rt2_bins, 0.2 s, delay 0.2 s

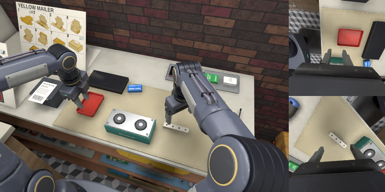R 474 -140 913, 0 0 -100, -76 65 0, 88. L 397 232 932, 0 0 -100, 100 5 0, 36. Base. Camera 69 -184 1542, 56 25 -79, 37 -93 -4

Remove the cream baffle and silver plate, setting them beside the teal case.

0 118 156 130 128 128 158 50 128 128 128 128 128 128 172 128 128 128
